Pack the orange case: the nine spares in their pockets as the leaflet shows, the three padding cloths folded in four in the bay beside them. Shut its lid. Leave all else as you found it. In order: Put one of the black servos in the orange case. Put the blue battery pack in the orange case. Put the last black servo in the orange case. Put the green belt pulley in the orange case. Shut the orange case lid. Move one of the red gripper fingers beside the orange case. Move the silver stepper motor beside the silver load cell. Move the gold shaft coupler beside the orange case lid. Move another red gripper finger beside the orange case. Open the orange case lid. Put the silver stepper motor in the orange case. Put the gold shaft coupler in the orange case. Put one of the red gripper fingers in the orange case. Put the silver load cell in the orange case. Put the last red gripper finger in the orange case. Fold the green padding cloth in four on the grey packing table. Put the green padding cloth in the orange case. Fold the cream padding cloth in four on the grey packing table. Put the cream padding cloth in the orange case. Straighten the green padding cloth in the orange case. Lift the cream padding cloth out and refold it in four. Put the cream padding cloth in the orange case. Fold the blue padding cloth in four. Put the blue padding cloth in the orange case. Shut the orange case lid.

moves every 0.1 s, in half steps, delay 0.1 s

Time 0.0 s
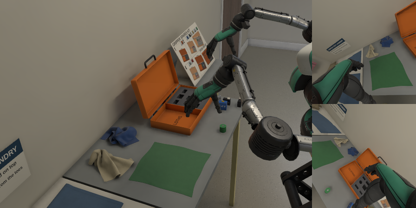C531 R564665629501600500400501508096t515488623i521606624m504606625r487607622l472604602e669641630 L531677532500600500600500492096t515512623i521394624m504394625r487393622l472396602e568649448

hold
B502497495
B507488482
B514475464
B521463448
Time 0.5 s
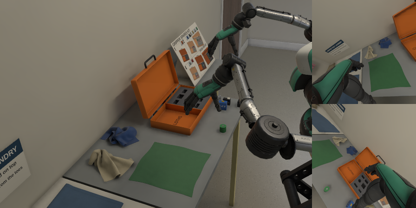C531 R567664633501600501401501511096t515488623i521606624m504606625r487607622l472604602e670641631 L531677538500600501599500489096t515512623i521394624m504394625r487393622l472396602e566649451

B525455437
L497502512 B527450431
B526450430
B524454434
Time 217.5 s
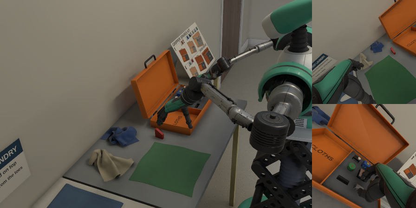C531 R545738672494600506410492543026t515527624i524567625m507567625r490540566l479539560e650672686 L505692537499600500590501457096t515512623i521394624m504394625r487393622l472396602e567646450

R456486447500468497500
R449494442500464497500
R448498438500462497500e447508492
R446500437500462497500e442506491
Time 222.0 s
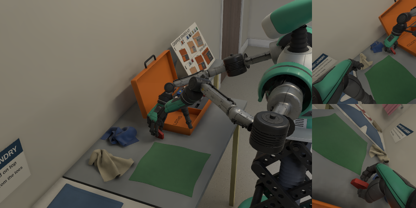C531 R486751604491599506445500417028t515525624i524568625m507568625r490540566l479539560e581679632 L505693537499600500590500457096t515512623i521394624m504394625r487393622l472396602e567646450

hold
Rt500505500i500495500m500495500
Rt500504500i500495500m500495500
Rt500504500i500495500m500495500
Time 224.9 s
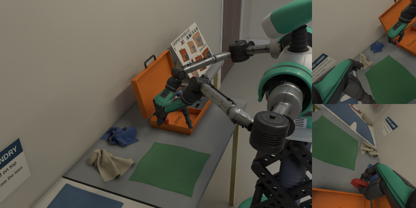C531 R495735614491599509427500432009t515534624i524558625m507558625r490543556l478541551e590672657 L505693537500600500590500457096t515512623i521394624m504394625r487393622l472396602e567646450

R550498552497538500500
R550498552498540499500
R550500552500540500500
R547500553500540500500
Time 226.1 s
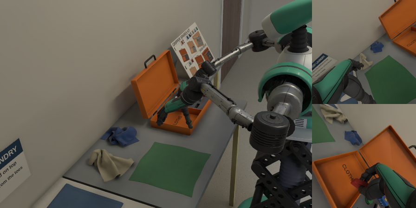C531 R525735646498599513400497507009t515534624i524558625m507558625r490543556l478541551e621670682 L505693537500600500590500457096t515512623i521394624m504394625r487393622l472396602e567646450

R547500553500538500500
R546502551500536500500e537492512
R542510546500532500500
R535514540500524500500
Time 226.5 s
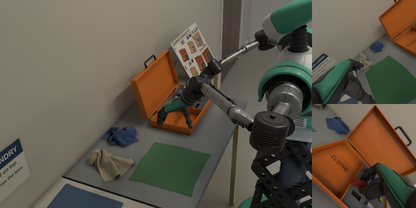C531 R535735656501599512406497533009t515534624i524558625m507558625r490543556l478541551e629670684 L505692537499600500590500457096t515512623i521394624m504394625r487393622l472396602e567646450

R527522527500514500500
R519522521500508500500
R511520512
R505512507
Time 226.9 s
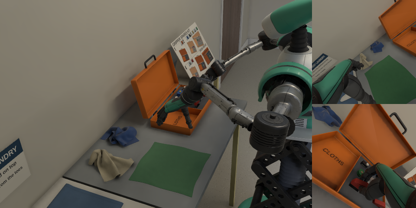C531 R540739661502599512409496542009t515534624i524558625m507558625r490543556l478541551e634670685 L505693537499600500590500457096t515512623i521394624m504394625r487393622l472396602e567646450

hold
R502502501t501513496i498492497m499494497
hold
R500500500
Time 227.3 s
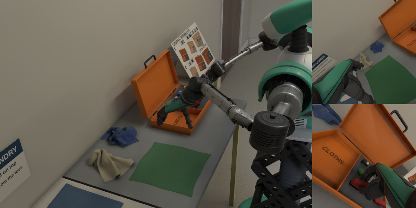C531 R540740662502599512409497542009t515534624i524558625m506558625r490543556l478541551e635671685 L505693537499600500590500457096t515512623i521394624m504394625r487393622l472396602e567646450

hold
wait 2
R500502500498500496500
R499504502497500495500
R496506502495498493500
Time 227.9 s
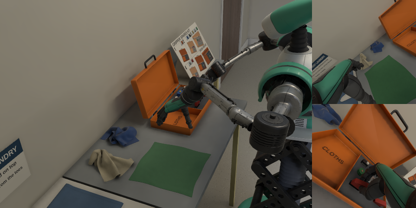C531 R540741662503599512409497542009t515534624i523558625m506558625r490543556l478541551e635671685 L505693537499600500590500457096t515512623i521394624m504394625r487393622l472396602e567646450

R496508502494498495500
R497510500
R500512500
R500512500
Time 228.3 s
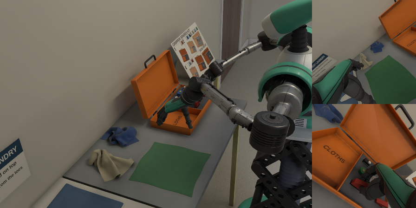C531 R540742662506599508409502541009t515534624i523558625m506558625r490543556l478541551e634671685 L505693537499600500590500457096t515512623i521394624m504394625r487393622l472396602e567646450

R500512500
R500512500
R500512500
R500512500
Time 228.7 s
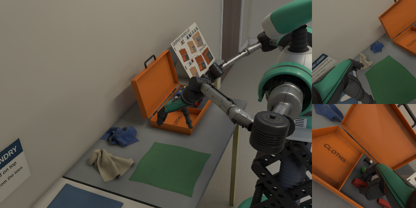C531 R540745662506599508409502541009t515534624i523558625m506558625r490543556l478541551e633672685 L505693537499600500590500457096t515512623i521394624m504394625r487393622l472396602e567646450

R500510500
R502508501
hold
hold
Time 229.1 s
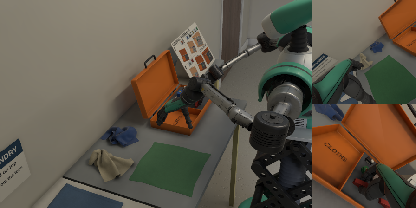C531 R540747662506599509409502541009t515534624i523558625m506558625r490543556l478541551e633673685 L505693537499600500590500457096t515512623i521394624m504394625r487393622l472396602e567646450

R500504500t500509498i499495499m500497499
Rt500502500i500499500m500499500
Rt500499500i500501500m500501500
Rt500499500i500502500m500502500
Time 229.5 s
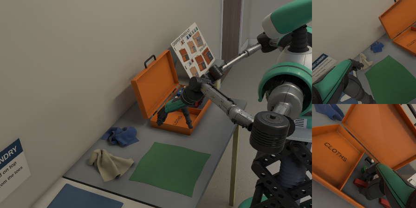C531 R540747662506599509409502541010t515533624i523558625m506558625r490543556l478541551e633673684 L505692536499600500590501457096t515512623i521394624m504394625r487393622l472396602e567646450

Rt500499500i500502500m500502500
Rt500498500i500503500m500503500
Rt500496500i500504500m500504500
Ri500505500
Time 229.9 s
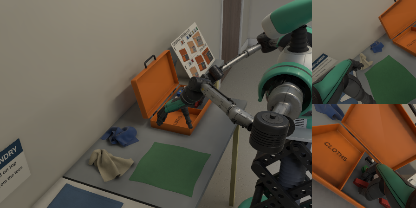C531 R540748662506599508409502541014t515531624i523560625m506560625r490543556l478541551e633673684 L505693537499600500590500457096t515512623i521394624m504394625r487393622l472396602e567646450

Rt500499500i500503500
Ri500501500
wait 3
Lr500504501
Ri500501500m500501500r500499502l500499501 Li501500500m501500500r500524499l501512505
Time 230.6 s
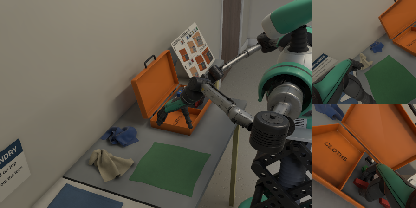C531 R540748662506599508409502541020t515529624i523564625m506564625r490543556l478541551e633673684 L505693537499600500590500457096t515512623i521394624m504394625r487393622l472396602e567646450

Rt500499500m500502500r500499504l500499503 Li502500500m502500500r501558481l504543504
Rr500497505l501498506 Lr502560455l507563481
Rr500499506 Li502500500r503540449l506551455
Ll503523457
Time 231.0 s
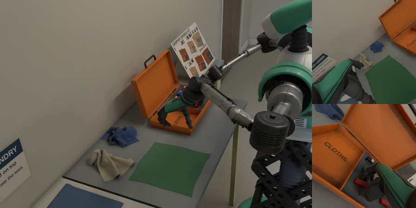C531 R540748662506599508409502541022t515528624i523565625m506565625r490541559l478540554e633673684 L505693537499600500590500457096t515512623i523395624m506394625r488448604l476438606e567646450

Rr500501504l500500502 Ll500502476
Rr500500502l500500502 Ll500500494
R500496500r500500502 Lt500497501i500507501m500504500r500499496l500500496
R500490500l500500502 L497500500t500491501i500512501m500509500
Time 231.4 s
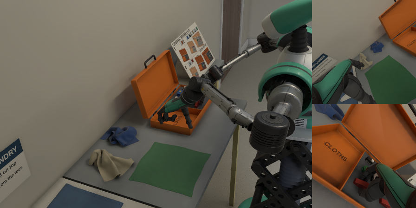C531 R540748662506599508409502541022t515528624i523565625m506566625r490541565l479539558e633673684 L505693537499600500590500457096t515512623i524395624m506394625r490461569l478461563e567646450

R501478498r500499501 L495500503t500489501i500514501m500512500
R503464500 L489500507t500489500i500512500m500512500
R503452497500498500500t500496500i500504500m500504500 L484500510500502500500t500489500i500511500m500512500
R499450489500492500500t500492500i500508500m500508500e501476506 L482504516500506500500t500487500i500511500m500512500
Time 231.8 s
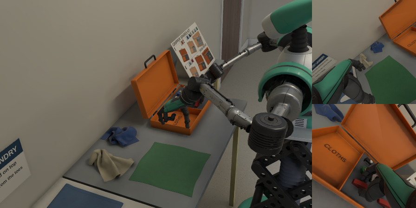C531 R540744662506599508409502541022t515528624i523565625m506566625r490540566l478539560e634672685 L504693537500600500590500457079t515501624i524410626m506406625r490460566l478461560e566648451

R499454476498486499500m500507500 L481510523500512500500t500486500i500511500m500512500
R501466462498480499500 L482518534500520500500t500488500i500510500m500512500
R502478447498474499500 L482522540499528502500t500490500i500505500m500510500
R503490437498468499500 L487528547500532500500t500497500i500504500m500505500
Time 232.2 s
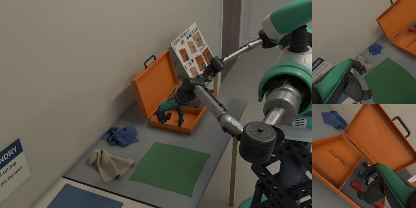C531 R540735658505600508406502533037t514521624i523573625m506573625r490540566l478539560e634668686 L500695542500600500586500450049t515486624i524423626m506420625r490460566l478461560e560659454

R502496432497466497500 L489530548502534501500t500498500m500503500
R504500430496464499500 L487530549502536501500
R504500430496464499500 L487530549502538501500t500493499i500504499m500504499r500500499l501500499
R502498429497462500500 L487530549500538500500t500498500i500500499m501500500r500500501l501500500
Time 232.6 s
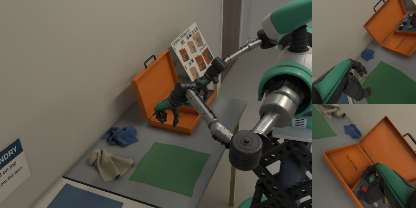C531 R540733644505600508401504511038t514520624i523573625m506573625r490540566l478539560e632668686 L497701551500600500572500431040t515482624i524427626m506426625r490460566l478461560e554670461

R502498429497462500500e477498494 L489532551500536500500i500499500r500500501
R502498429497464500500 L487532549500536500500r500500501
R502498432496464499500 L487532549502536501500
R504498430496464499500 L487530549502536501500
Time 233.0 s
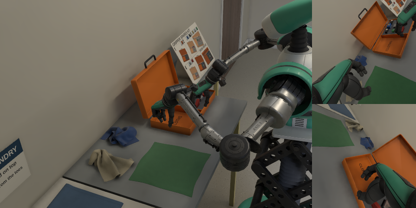C531 R540733630503600507401504485038t514520624i523573625m506573625r490540566l478539560e628669684 L495707561500600500552499415038t515479624i524427625m507427625r490460566l479461560e549679471

R504498430497464497500 L489532551502536501500
R502498429497464500500 L487530549502536501500
R501498430497464500500 L489532548500536500500
R501498430496464499500e462498484 L487530549500536500500
